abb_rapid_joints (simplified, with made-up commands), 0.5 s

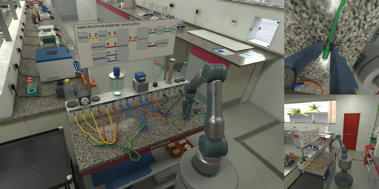R joints 15 25 116 0 50 -107, 445 -115 15, -18 4 -98, -98 -4 18, 26. Torso joints 97. Base. Camera -477 642 962, 78 -30 -55, -34 -94 4
MoveAbsJ [15.3,24.6,116.0,-0.4,49.9,-107.2], v10, fine, tool0;
g_MoveTo 26.0;
Set_torso [96.7];
Set_base [0.0,0.0,0.0];

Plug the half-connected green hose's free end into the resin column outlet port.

MoveAbsJ [15.3,24.8,116.3,-0.4,49.2,-107.2], v10, fine, tool0;
g_MoveTo 0.0;
Set_base [0.1,0.0,0.0];
